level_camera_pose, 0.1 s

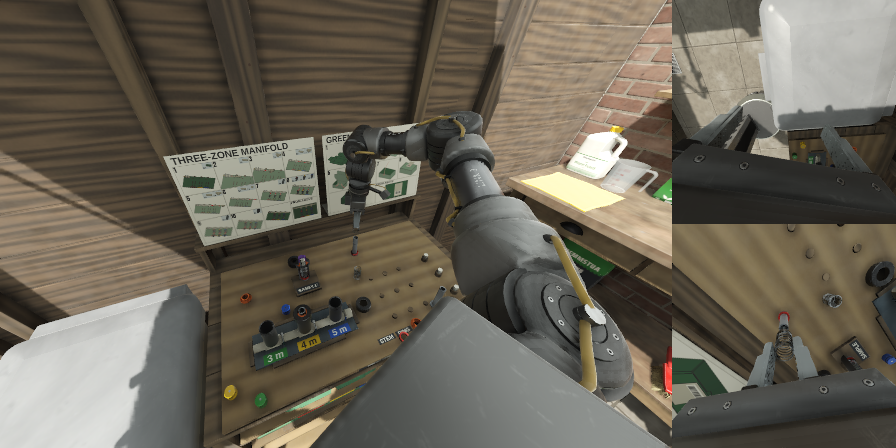R 75 506 628, 0 100 0, -14 0 -99, 26. L -522 346 -22, 0 100 0, -7 0 100, 110. Base. Camera 693, 0 64 77, 100 0 0
R519627407500600500486500401026 L370587245500600500493500600110 B500500500

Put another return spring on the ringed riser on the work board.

R519628407500600500486500401021
